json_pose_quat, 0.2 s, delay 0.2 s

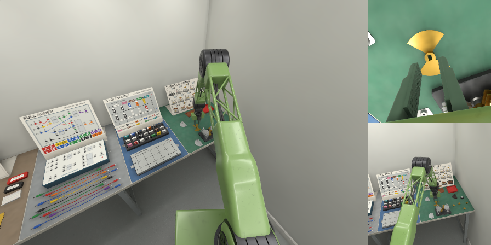R 918 57 37, 1 0 -100, 30 -95 0, 27. Base. Head -1 44. Camera 22 193 920, 72 -1 -69, -2 -100 0
{"arm": {"position": [0.918, 0.057, 0.037], "rotation": [0.001, 0.989, 0.151, 0.003], "gripper": 0.027}, "base": [0.000, 0.000, 0.000], "head": [-0.020, 0.760]}

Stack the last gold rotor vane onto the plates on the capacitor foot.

{"arm": {"position": [0.918, 0.057, 0.027], "rotation": [0.002, 0.989, 0.150, 0.003]}, "head": [-0.023, 0.760]}
